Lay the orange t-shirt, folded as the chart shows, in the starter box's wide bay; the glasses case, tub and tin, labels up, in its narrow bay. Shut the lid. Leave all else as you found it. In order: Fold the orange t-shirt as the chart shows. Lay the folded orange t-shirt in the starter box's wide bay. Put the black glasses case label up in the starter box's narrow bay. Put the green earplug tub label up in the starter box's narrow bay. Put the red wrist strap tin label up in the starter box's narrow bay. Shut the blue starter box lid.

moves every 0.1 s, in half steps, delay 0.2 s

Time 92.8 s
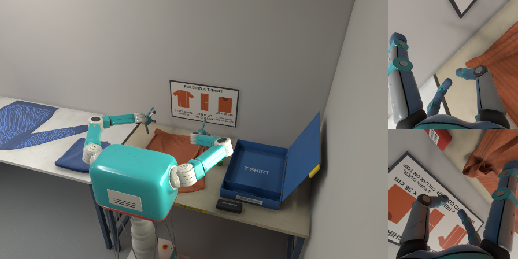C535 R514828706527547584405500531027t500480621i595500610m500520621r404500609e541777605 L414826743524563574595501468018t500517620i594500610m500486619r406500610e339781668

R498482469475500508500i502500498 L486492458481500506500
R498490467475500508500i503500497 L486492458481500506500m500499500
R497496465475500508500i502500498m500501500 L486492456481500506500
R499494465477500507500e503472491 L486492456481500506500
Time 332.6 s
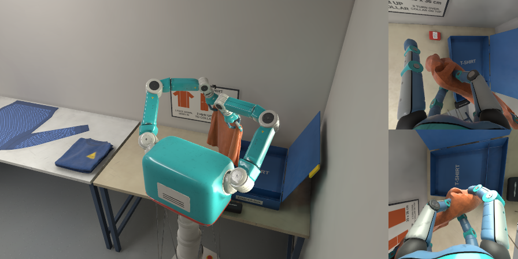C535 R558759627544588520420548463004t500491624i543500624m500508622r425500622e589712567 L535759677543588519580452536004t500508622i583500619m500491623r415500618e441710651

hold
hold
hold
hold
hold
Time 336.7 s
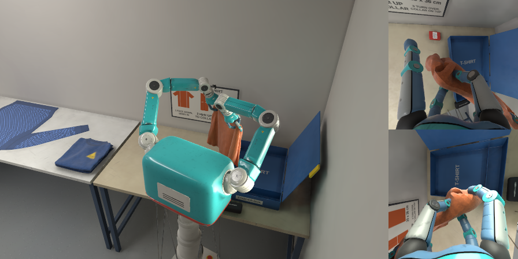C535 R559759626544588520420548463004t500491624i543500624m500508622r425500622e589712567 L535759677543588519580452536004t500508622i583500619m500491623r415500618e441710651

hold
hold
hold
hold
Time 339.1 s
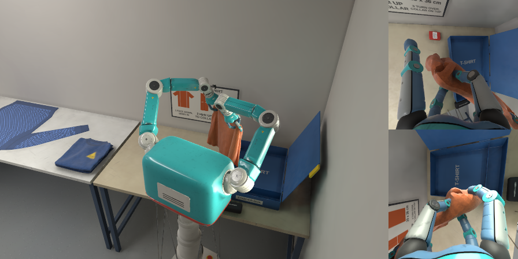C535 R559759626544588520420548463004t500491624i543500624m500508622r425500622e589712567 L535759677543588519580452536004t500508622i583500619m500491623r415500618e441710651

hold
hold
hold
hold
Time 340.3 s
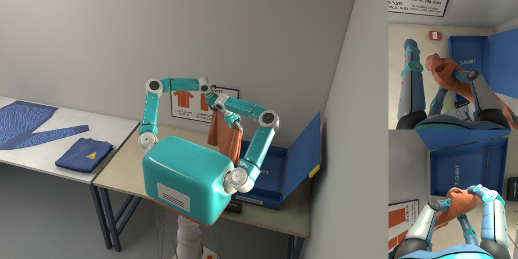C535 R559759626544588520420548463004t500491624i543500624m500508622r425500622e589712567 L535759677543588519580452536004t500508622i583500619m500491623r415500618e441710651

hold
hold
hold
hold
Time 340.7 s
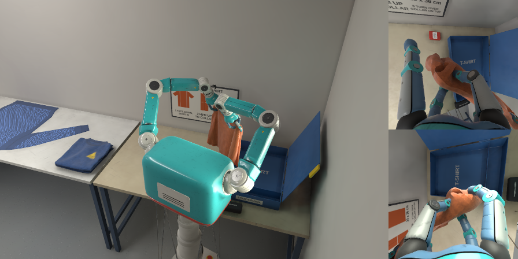C535 R559759626544588520420548463004t500491624i543500624m500508622r425500622e589712567 L535759677543588519580452536004t500508622i583500619m500491623r415500618e441710651

hold
hold
hold
hold
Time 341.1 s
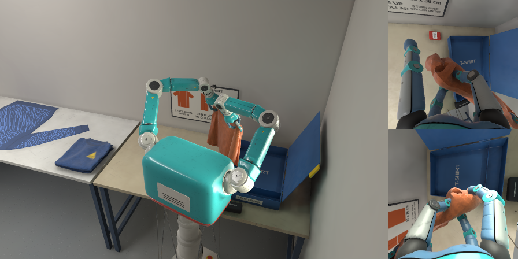C535 R559759626544588520420548463004t500491624i543500624m500508622r425500622e589712567 L535759677543588519580452536004t500508622i583500619m500491623r415500618e441710651

hold
hold
hold
hold
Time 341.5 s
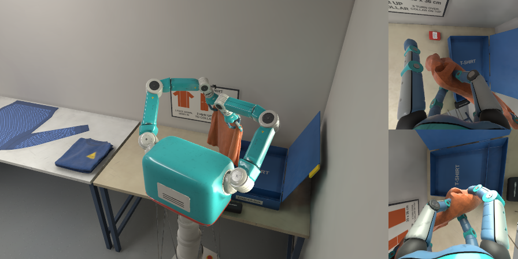C535 R559759626544588520420548463004t500491624i543500624m500508622r425500622e589712567 L535759677543588519580452536004t500508622i583500619m500491623r415500618e441710651

hold
hold
hold
hold
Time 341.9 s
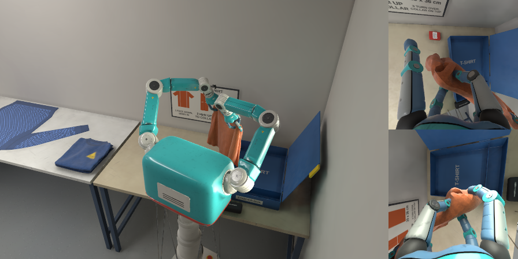C535 R559759626544588520420548463004t500491624i543500624m500508622r425500622e589712567 L535759677543588519580452536004t500508622i583500619m500491623r415500618e441710651

hold
hold
hold
hold
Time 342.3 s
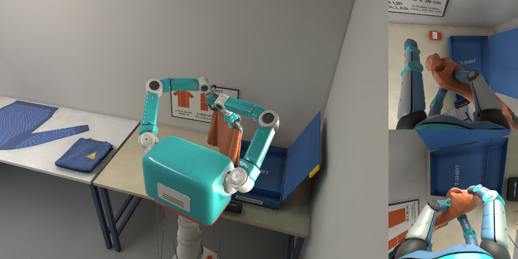C535 R559759626544588520420548463004t500491624i543500624m500508622r425500622e589712567 L535759677543588519580452536004t500508622i583500619m500491623r415500618e441710651

hold
hold
hold
hold
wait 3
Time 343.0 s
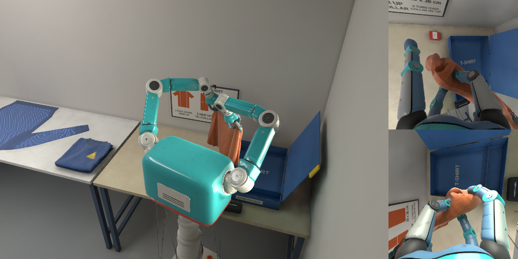C535 R559759626544588520420548463004t500491624i543500624m500508622r425500622e589712567 L535759677543588519580452536004t500508622i583500619m500491623r415500618e441710651

hold
hold
hold
hold
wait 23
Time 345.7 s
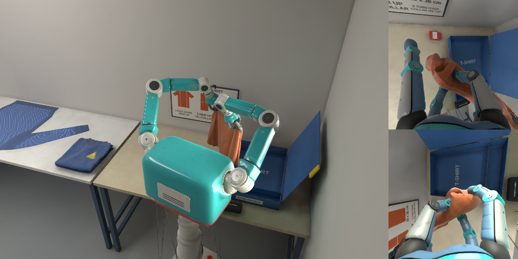C535 R559759626544588520420548463004t500491624i543500624m500508622r425500622e589712567 L535759677543588519580452536004t500508622i583500619m500491623r415500618e441710651

hold
hold
hold
hold
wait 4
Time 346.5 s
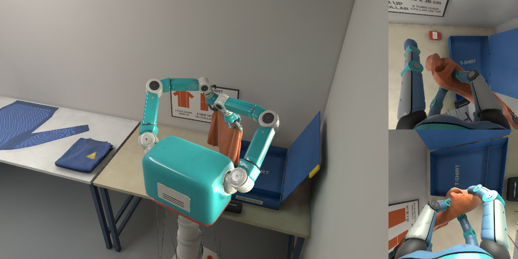C535 R559759626544588520420548463004t500491624i543500624m500508622r425500622e589712567 L535759677543588519580452536004t500508622i583500619m500491623r415500618e441710651

hold
hold
hold
hold
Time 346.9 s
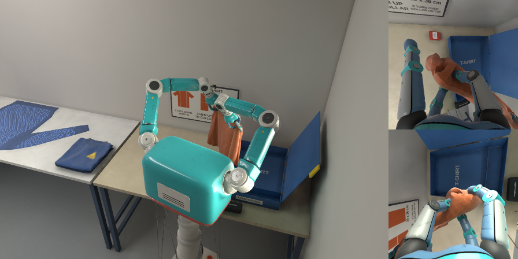C535 R559759626544588520420548463004t500491624i543500624m500508622r425500622e589712567 L535759677543588519580452536004t500508622i583500619m500491623r415500618e441710651

hold
hold
hold
hold
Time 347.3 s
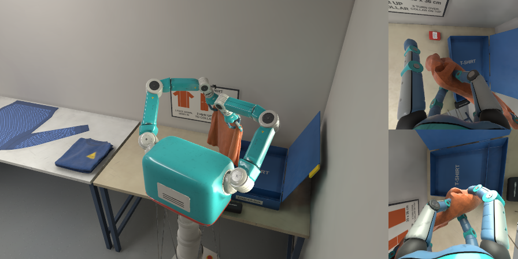C535 R559759626544588520420548463004t500491624i543500624m500508622r425500622e589712567 L535759677543588519580452536004t500508622i583500619m500491623r415500618e441710651

hold
hold
hold
hold
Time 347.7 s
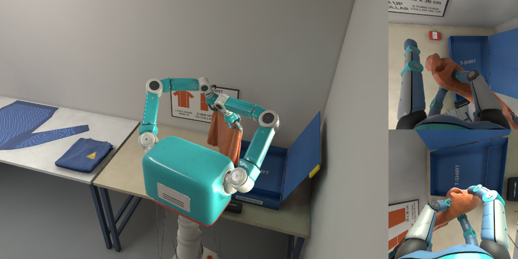C535 R559759626544588520420548463004t500491624i543500624m500508622r425500622e589712567 L535759677543588519580452536004t500508622i583500619m500491623r415500618e441710651

hold
hold
hold
hold
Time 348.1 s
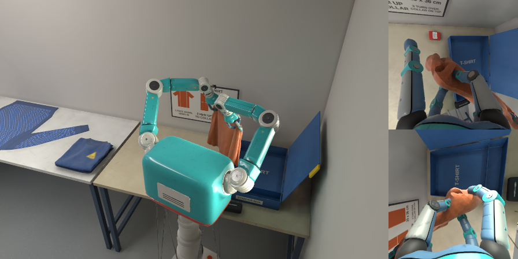C535 R559759626544588520420548463004t500491624i543500624m500508622r425500622e589712567 L535759677543588519580452536004t500508622i583500619m500491623r415500618e441710651

hold
hold
hold
hold
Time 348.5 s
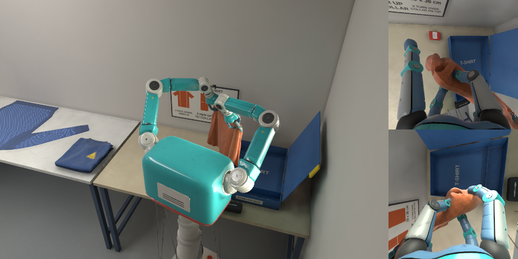C535 R559759626544588520420548463004t500491624i543500624m500508622r425500622e589712567 L535759677543588519580452536004t500508622i583500619m500491623r415500618e441710651

hold
hold
hold
hold
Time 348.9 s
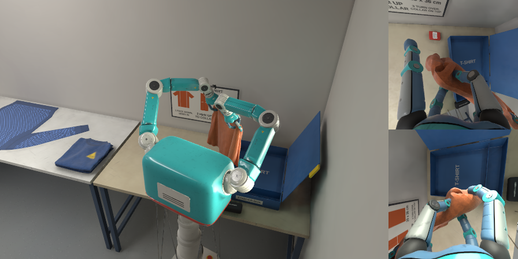C535 R559759626544588520420548463004t500491624i543500624m500508622r425500622e589712567 L535759677543588519580452536004t500508622i583500619m500491623r415500618e441710651

hold
hold
hold
hold
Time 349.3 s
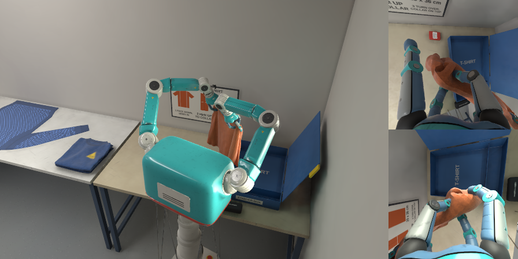C535 R559759626544588520420548463004t500491624i543500624m500508622r425500622e589712567 L535759677543588519580452536004t500508622i583500619m500491623r415500618e441710651

hold
hold
hold
hold
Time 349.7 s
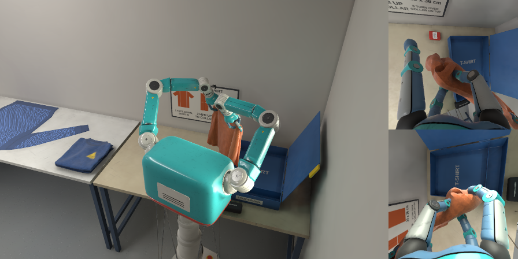C535 R559759626544588520420548463004t500491624i543500624m500508622r425500622e589712567 L535759677543588519580452536004t500508622i583500619m500491623r415500618e441710651

hold
hold
hold
hold
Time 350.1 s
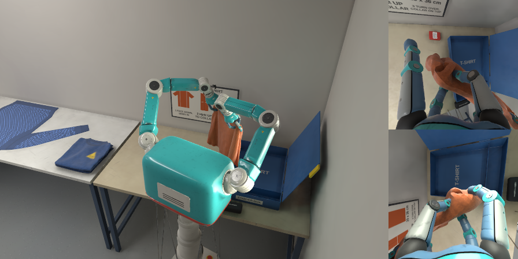C535 R559759626544588520420548463004t500491624i543500624m500508622r425500622e589712567 L535759677543588519580452536004t500508622i583500619m500491623r415500618e441710651

hold
hold
hold
hold
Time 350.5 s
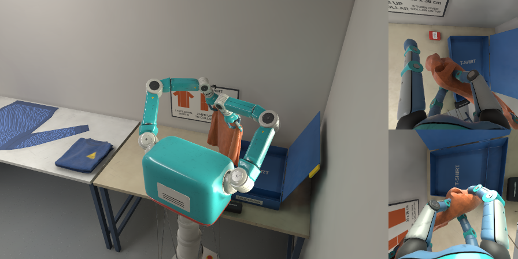C535 R559759626544588520420548463004t500491624i543500624m500508622r425500622e589712567 L535759677543588519580452536004t500508622i583500619m500491623r415500618e441710651

hold
hold
hold
hold
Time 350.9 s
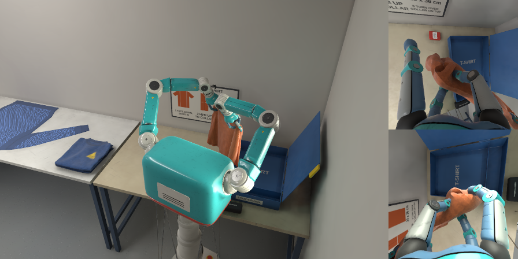C535 R559759626544588520420548463004t500491624i543500624m500508622r425500622e589712567 L535759677543588519580452536004t500508622i583500619m500491623r415500618e441710651

hold
hold
hold
hold
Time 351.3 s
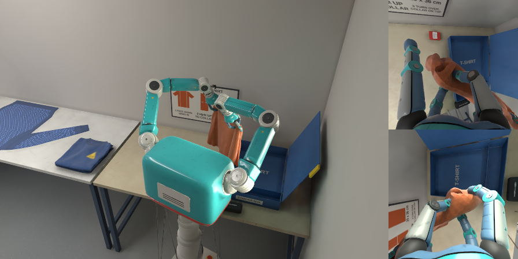C535 R559759626544588520420548463004t500491624i543500624m500508622r425500622e589712567 L535759677543588519580452536004t500508622i583500619m500491623r415500618e441710651

hold
hold
hold
hold
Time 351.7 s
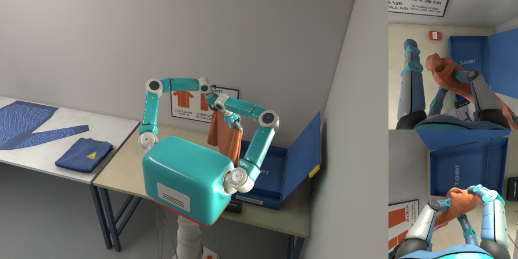C535 R559759626544588520420548463004t500491624i543500624m500508622r425500622e589712567 L535759677543588519580452536004t500508622i583500619m500491623r415500618e441710651

hold
hold
hold
hold
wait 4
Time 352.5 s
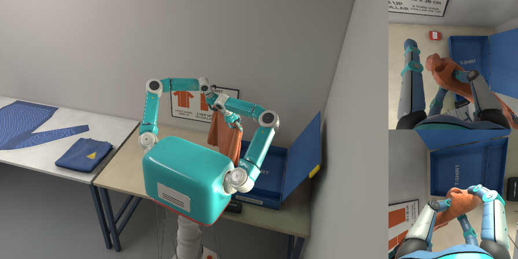C535 R559759626544588520420548463004t500491624i543500624m500508622r425500622e589712567 L535759677543588519580452536004t500508622i583500619m500491623r415500618e441710651

hold
hold
hold
hold
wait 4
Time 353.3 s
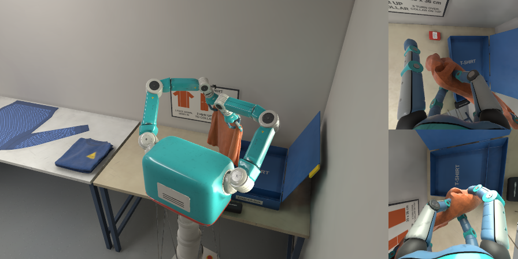C535 R559759626544588520420548463004t500491624i543500624m500508622r425500622e589712567 L535759677543588519580452536004t500508622i583500619m500491623r415500618e441710651

hold
hold
hold
hold
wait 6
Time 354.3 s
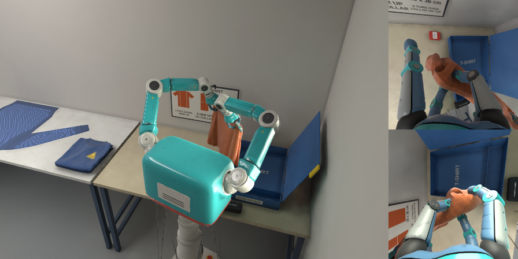C535 R559759626544588520420548463004t500491624i543500624m500508622r425500622e589712567 L535759677543588519580452536004t500508622i583500619m500491623r415500618e441710651

hold
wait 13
R503498497 L501496499501498499500
R508498497501498501500 L503496497501496499500
R515496498503496500500 L507496495501496499500
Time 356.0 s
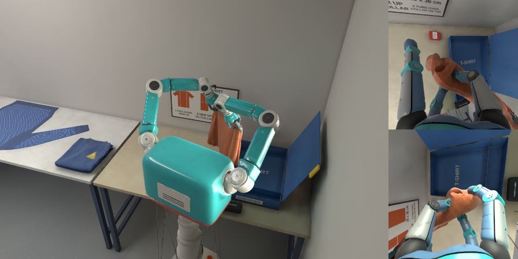C535 R559759626544588520420548463004t500491624i543500624m500508622r425500622e589712567 L535759677544588519580452536004t500508622i583500619m500491623r415500618e441710651

R523496499501494499500 L512496495501494499500
R528498501500492497500 L515498495501494499500
R536498502501492496500 L518498495503492497500
R543496503503490497500 L524496494503490497500
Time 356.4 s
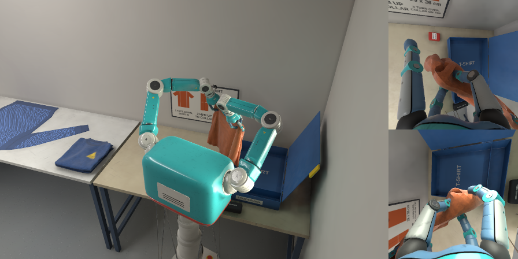C535 R563759627543587522422549460004t500491624i543500624m500508622r425500622e593713565 L538759676544587522578451539004t500508622i583500619m500491623r415500618e444709650

R547496504503488497500 L527496494501490496500
R550498507503488494500 L528498496503490494500
R550498510503488494500 L528498496504490496500
R550498510503488494500 L528496498504490496500
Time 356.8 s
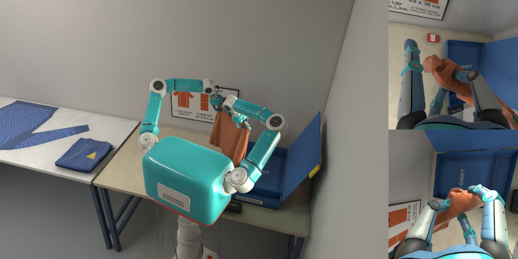C535 R572759628543586527427551455004t500491624i543500624m500508622r425500622e600715560 L543759675544586526574449544004t500508622i583500619m500491623r415500618e449708648

R551496508505488494500 L530496497505490494500
R550498510505488494500 L528498498505490494500
R547498513504488496500 L527498500504490496500
R548496516504488496500 L528496501504490493500
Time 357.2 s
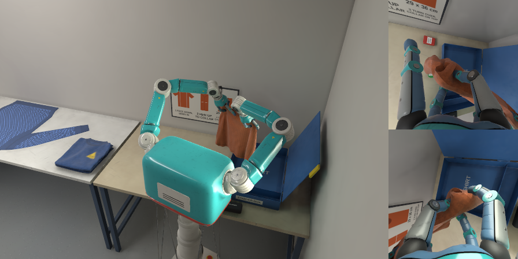C535 R584759631544583534434556450003t500491624i543500624m500508621r425500621e606717556 L550759675545583532568444548004t500508622i583500619m500491623r415500618e455707646

R548498516505488494500e517506481 L528496501504490493500
R545498516505488494500 L526498501505490494500
R543496517505488494500 L524498503505492494500
R544498520505488494500 L526498504505492494500
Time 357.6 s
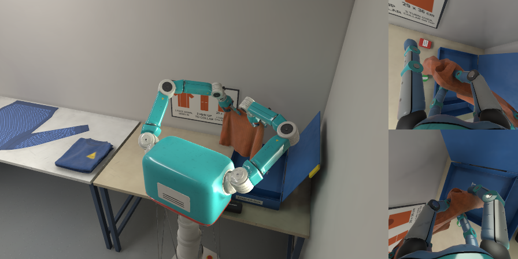C535 R595759635543580541441559445003t500491624i543500624m500507621r425500621e610720552 L557759676546580538562440551004t500508622i583500619m500491623r415500618e462707644

R544498520505488494500 L526498504505492494500
R542498519505488494500 L526498504505492494500
R541496520505488494500 L524496506507492495500
R539496522507488495500 L524496506507492495500
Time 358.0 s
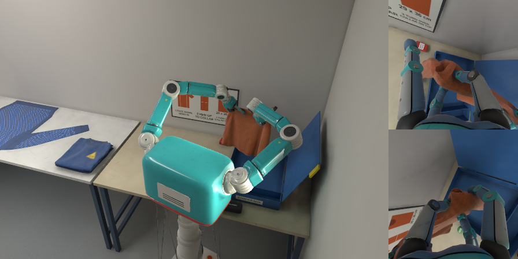C535 R604760641542577547449564442003t500491624i543500624m500507621r424500621e614723549 L563759677547577543556436552004t500508622i583500619m500491623r415500618e467708641

R540498525508488494500 L524498506505492494500
R537498525508488494500 L523498507505494494500
R537498525507490495500 L522498509505494494500
R535498526507490495500 L520498510507492493500
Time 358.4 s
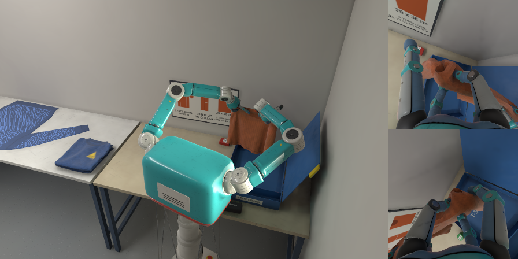C535 R612760646541574554456568441003t500491624i543500624m500507621r424500621e616725548 L568759679547574549551432553004t500508622i583500619m500491623r415500618e472710640

R535498526507488495500 L522498509508492494500
R534498528508490494500 L523498510508494494500
R533498529508492494500 L523500513508494494500
R531500531508490494500 L521500516507494495500
